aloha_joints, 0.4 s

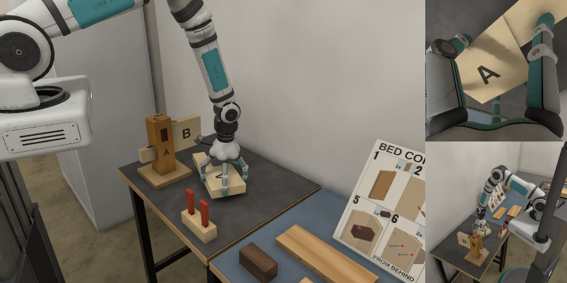R joints -15 63 97 17 20 2, 540 158 859, -3 9 -100, 100 -4 -3, 125, tips 0 -74 147, 97 -32 142, 40 56 147, -40 56 147, -91 -29 144. Torso joints 889. Base. Camera 220 -682 1434, 29 85 -44, 94 -34 -4
[-0.268, 1.105, 1.702, 0.291, 0.346, 0.036, 0.79, 0.000, -0.074, 0.147, 0.097, -0.032, 0.142, 0.040, 0.056, 0.147, -0.040, 0.056, 0.147, -0.091, -0.029, 0.144, 0.889, 0.000, 0.000, 0.000]

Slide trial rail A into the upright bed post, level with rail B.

[-0.260, 1.105, 1.695, 0.253, 0.354, 0.355, 0.70, 0.000, -0.049, 0.146, 0.100, -0.033, 0.139, 0.035, 0.038, 0.146, -0.035, 0.037, 0.147, -0.089, -0.028, 0.145, 0.889, 0.000, 0.000, 0.000]
